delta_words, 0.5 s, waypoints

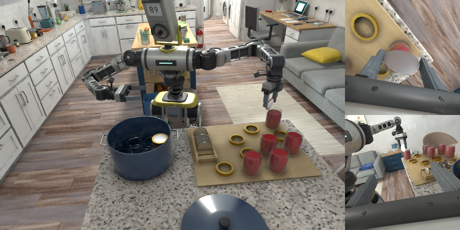R -198 535 1096, 100 0 -8, -8 -1 -100, 104. L 452 613 1058, 0 100 0, 78 0 63, 66. Base. Camera 1664, -3 53 85, 100 7 0

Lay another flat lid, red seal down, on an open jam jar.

R right 0 ccw 1 L right 17 down 14 near 22 cw 1 close 4 B500500500
